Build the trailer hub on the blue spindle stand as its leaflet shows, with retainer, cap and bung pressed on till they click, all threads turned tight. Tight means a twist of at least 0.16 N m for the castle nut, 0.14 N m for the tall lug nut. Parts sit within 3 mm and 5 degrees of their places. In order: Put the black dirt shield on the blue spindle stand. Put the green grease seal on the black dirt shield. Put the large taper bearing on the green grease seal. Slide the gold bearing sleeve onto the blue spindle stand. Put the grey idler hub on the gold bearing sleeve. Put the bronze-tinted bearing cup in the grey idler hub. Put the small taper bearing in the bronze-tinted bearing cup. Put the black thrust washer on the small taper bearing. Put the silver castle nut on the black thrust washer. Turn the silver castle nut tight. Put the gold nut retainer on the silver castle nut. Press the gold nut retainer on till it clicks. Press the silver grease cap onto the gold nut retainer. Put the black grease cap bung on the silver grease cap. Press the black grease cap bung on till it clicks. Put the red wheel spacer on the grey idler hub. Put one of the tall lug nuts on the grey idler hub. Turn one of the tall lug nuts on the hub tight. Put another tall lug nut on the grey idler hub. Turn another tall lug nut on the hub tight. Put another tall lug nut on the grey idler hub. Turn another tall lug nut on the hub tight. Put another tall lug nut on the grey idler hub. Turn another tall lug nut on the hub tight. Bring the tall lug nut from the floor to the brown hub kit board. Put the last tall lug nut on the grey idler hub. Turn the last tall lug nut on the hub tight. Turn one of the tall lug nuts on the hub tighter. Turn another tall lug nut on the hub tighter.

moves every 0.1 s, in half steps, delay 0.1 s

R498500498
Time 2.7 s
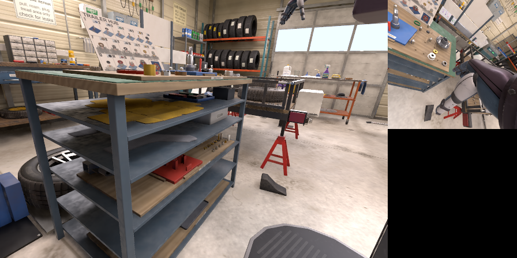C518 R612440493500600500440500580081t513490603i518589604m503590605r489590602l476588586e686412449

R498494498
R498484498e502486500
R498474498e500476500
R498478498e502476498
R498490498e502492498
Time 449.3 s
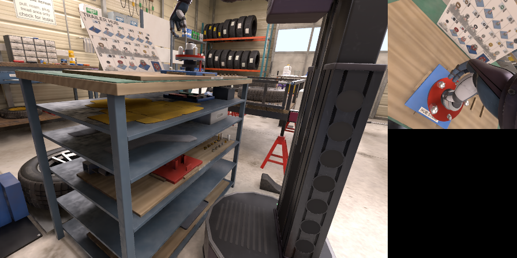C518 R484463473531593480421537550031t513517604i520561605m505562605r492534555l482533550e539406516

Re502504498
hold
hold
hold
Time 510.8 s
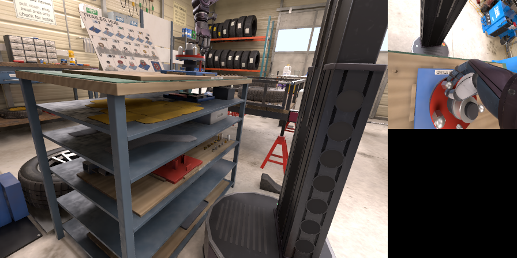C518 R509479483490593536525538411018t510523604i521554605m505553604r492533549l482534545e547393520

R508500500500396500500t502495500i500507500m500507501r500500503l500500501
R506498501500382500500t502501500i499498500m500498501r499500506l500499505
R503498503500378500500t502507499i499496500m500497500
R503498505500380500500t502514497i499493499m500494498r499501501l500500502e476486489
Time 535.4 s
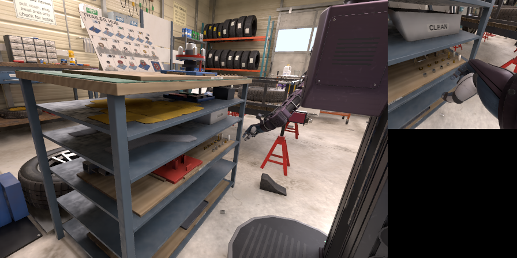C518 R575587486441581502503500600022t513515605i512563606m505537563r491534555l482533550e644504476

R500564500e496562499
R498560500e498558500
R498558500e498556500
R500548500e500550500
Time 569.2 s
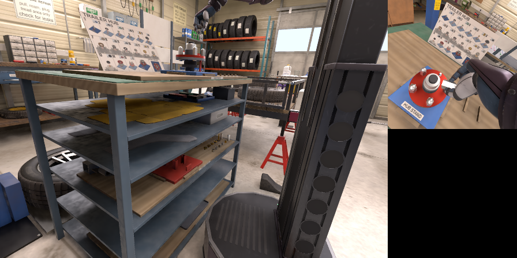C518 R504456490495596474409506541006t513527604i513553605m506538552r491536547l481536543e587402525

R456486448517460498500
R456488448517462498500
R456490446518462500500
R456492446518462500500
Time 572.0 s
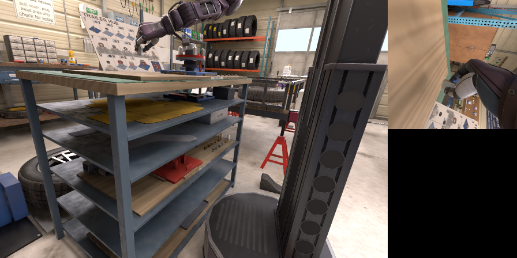C518 R451490433439561550435498424005t513527604i513553605m506538553r491536547l481536543e534432470

R504548499
hold
hold
Rt501513496i502486496
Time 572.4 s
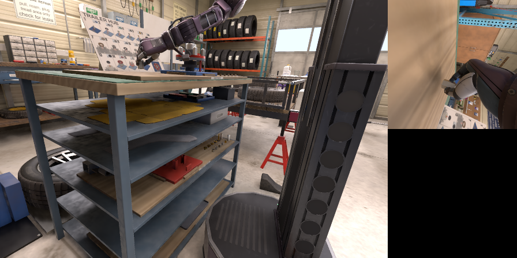C518 R451498432439561550435498424005t513527604i513553605m506538553r491536547l481536543e535434465

Rt501507498i502491498m500500499
R500502500
R500508498
R500514498t500509497i501491497
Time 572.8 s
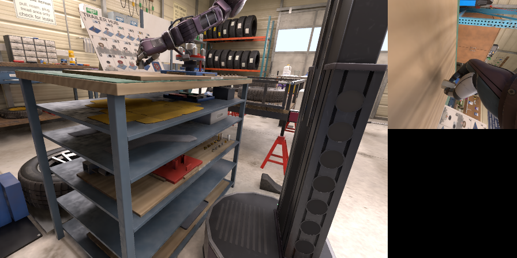C518 R451498433439561550435498424007t513526604i513553606m506538552r491536547l481536543e535434465

R500514498
R500514498
R502514498
R502512498t501505499i501496499
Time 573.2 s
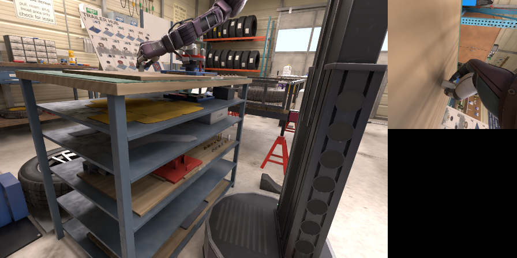C518 R451501433439561550435498424007t512526604i513553605m506538552r491536547l481536543e535435463

Rt501500500i501500500
Rt500498500i500502500
R500502498t500496500i500504500
Rt500489500i499510500m500499503r500500501l500500501
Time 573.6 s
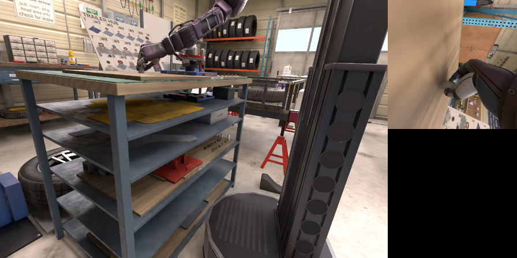C518 R451502433439561550435498424009t512525604i514555605m506538552r491536547l481536543e536435461

Rm500499506r500500503l501498504
Rm500499507r500499503l500499503
Rr500498505l501498504
Rm500500504r500499503l500500502
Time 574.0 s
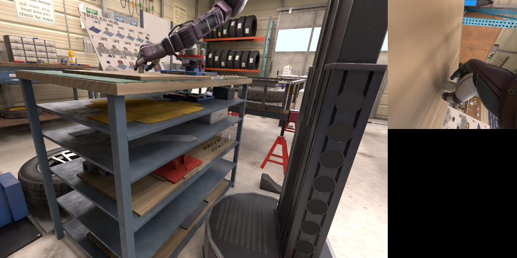C518 R451503433439562550435498424023t512515604i513564605m506536557r491536550l482534546e536435461

Rr500500503
Rm499500502r500500502l500500501
hold
Rr500500501l500500501
Rr500500501
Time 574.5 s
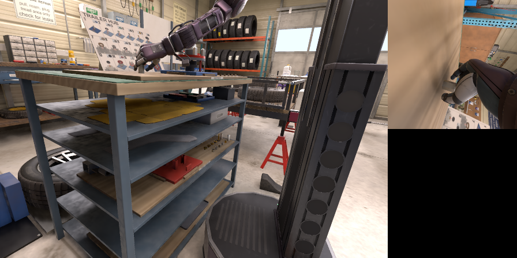C518 R451503433439562550435498424024t512514604i513565605m505536562r491534555l481534549e536435461

Rl501500501
Rr500499501
hold
Rl500499501
R501500496
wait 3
R503476497
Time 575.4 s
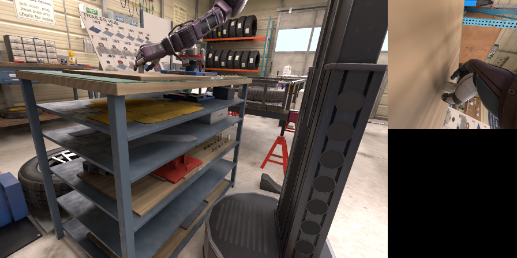C518 R451503432439562550435498424024t512514604i513565605m505536562r491533556l482533550e536435461

R505454495500502498500
R503444497493510492500
R500454498487520485500
R498464498481526482500
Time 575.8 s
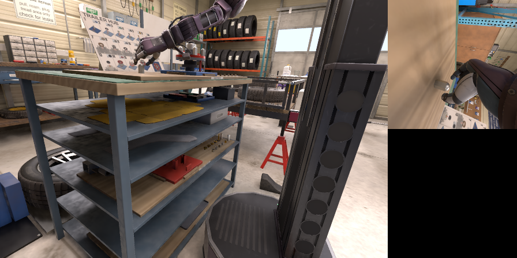C518 R452496432441563551433498425024t512514604i513565605m505536562r491533556l482533550e535434466

R497474497480530479500e482484500
R496480499478532481500e480484496
R494482501476532480500
R496486501473532482500
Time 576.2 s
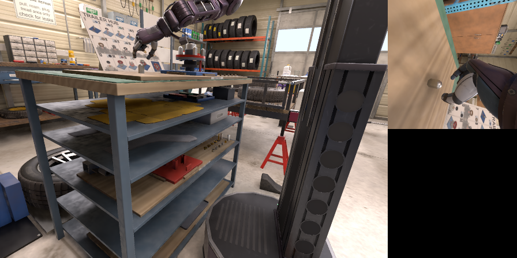C518 R452491432459576551421498439024t512514604i513565605m505536562r491533556l482533550e532431467

R493486503473530484500
R495488503472530486500
R495488503472530486500
R495488503472532488500
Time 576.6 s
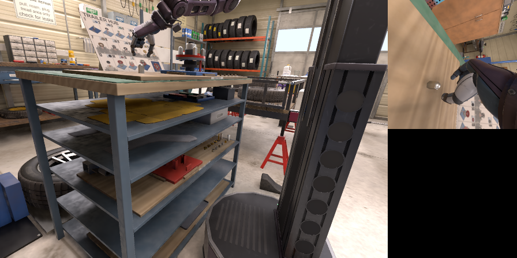C518 R451489432478588542410498457024t512514604i513565605m505536562r491533556l482533550e530429466

R495488503472532488500
R495488503472530490500
R497488503471530492500
R497488505471530494500
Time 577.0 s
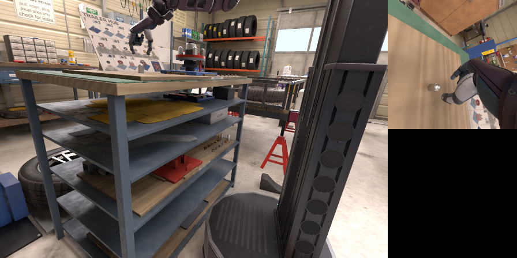C518 R451487433493596528403499476024t512514604i513565605m505536562r491533556l482533550e529429465

R499488506470530496500
R497488505470530498500
R499490504472530498500
R500494502480520498500
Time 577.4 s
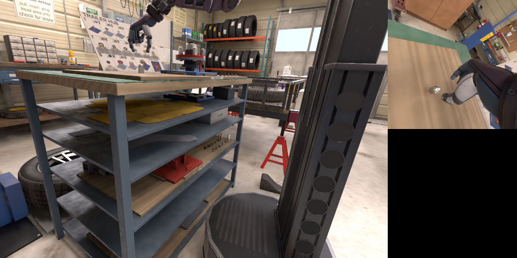C518 R450485433499600509400500496024t512514604i513565605m505536562r491533556l482533550e530430466

hold
hold
hold
Ri500501500m500500501
Rt500495501i501507501m500501510
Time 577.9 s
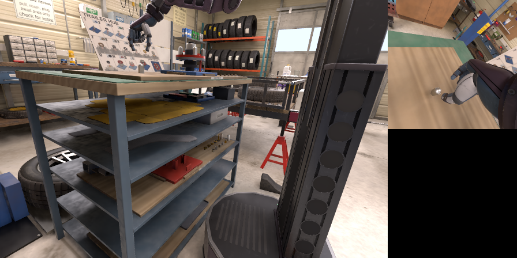C518 R450485434501600500400501505024t512514604i513565605m505536562r491533556l482533550e531430466

Rt500486501i504516501m499510528
Rt500480499i505520499m499534539
Rt501482498i505516498m501550531
Ri504509498
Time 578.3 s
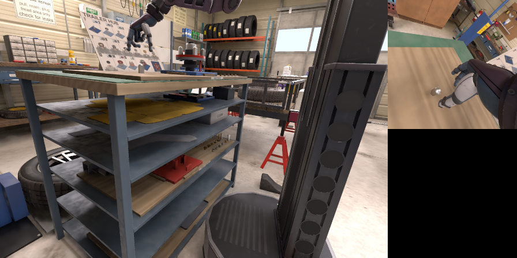C518 R450485434501600500400501505060t512498605i517584606m504556599r491533556l482533550e531430466

Rm502523502
hold
hold
R502516498500500502500t500516501i500488501m500489499
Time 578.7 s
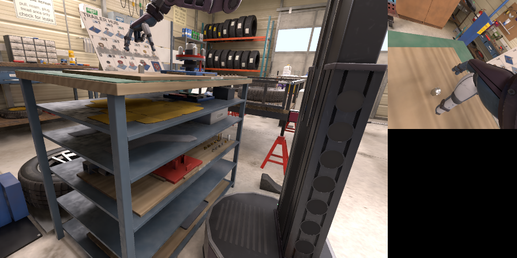C518 R450485434501600500400501505081t513490603i520589604m506589606r491533556l482533550e531430466

R502530500
R504528499t500513500i500488500m500489500
R502512498t499510500i500489500m500488500
Rt499513500i500488500m500488500
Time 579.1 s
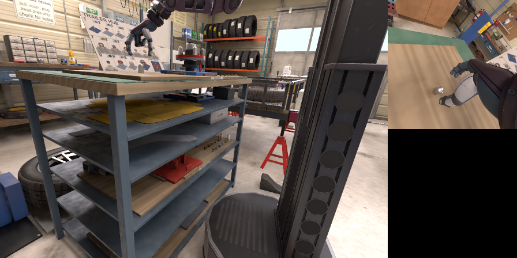C518 R450489434500600500400500505057t513506604i520575605m506576605r491533556l482533550e532431465

Rt500507500i500489500m500488500
Rt500504500i500495500m500495500
Rt500503500i500495500m500495500
Ri500497500
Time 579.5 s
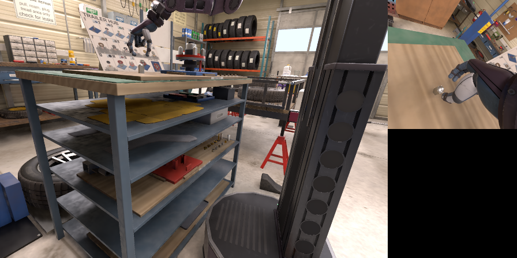C518 R450489434500600500400500505036t512515605i520563606m506564605r491533556l482533550e532431465

Rt501506499i500496499m500496499r500500499l500500499
R500512498t500501500i500499500m500499500r500501500
R500534500
R502552498l501500500
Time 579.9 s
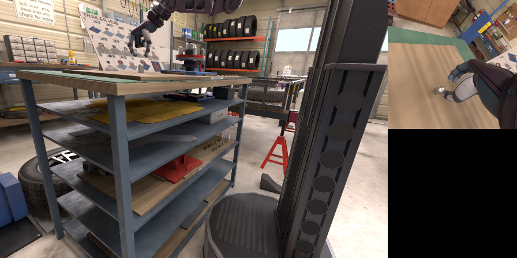C518 R450490434500600500400500505029t513519604i520560605m506561605r491534555l482533550e532431465

R502558498e493498474
R500544498502500502500e490494479
R500524500r500499500
hold
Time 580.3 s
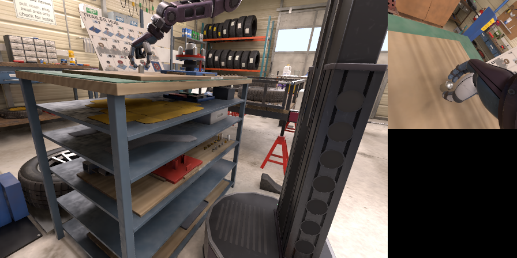C518 R450500434500600500400500505030t512518605i520560605m506561605r491534556l482533550e530431460

hold
Rt500506500i500494500m500495500
hold
Rt500506500i500494500m500495500
Rt500505500i500494500m500495500
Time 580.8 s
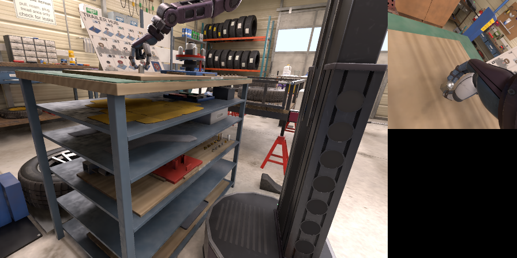C518 R450500434499600500400499505022t512522605i520556606m506557605r491533556l482533550e530431460

Rt500500499i500494500m500495500
Rt500499500i500499500m500495500
Rm500495500
Rt500502499i500497499m500499499
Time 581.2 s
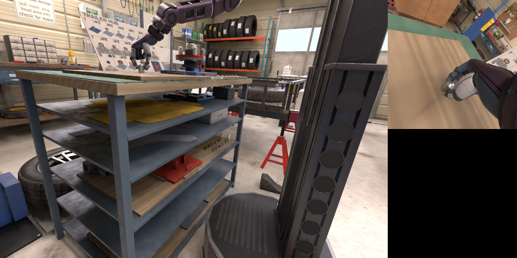C518 R450500434499600500400499505017t512523605i520551606m506552605r491533556l482533550e530431460

Rt501510497i499493498m499497498r500500499
Rt502517495i498490497m499495497r500500497l500500498
Rm499493497
Rt501512497i499494498m500494498l501500498
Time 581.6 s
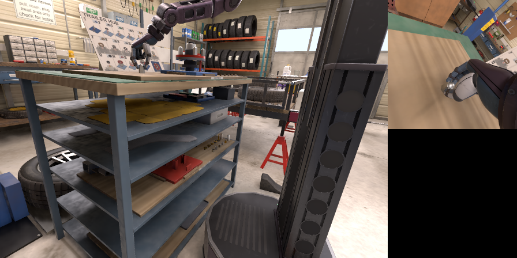C518 R450500434499600501400499505013t513524604i520549605m505551605r491533555l482533549e530431460

Rr500500498l501501498
Rr500500498
Rr500500498l500500498
hold
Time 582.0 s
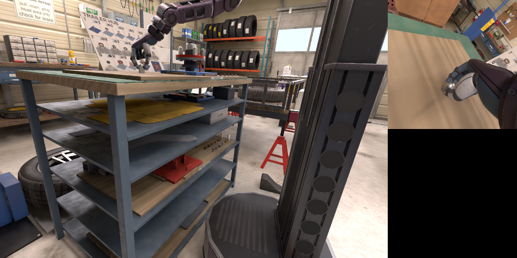C518 R450500434499600500400499505013t513525604i520549605m505551605r492533552l483533546e530431460

Rr500500498l500500498
hold
hold
Rt500512497r500501498l500501499
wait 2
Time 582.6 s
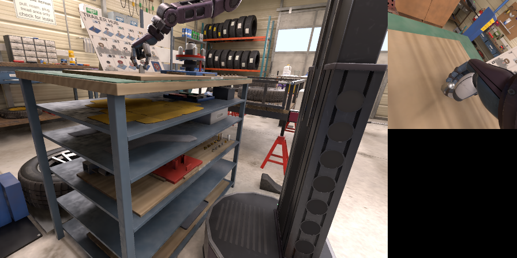C518 R450500434499600500400499505013t513525604i520549605m505551605r492534549l482534544e530431460

hold
hold
hold
hold
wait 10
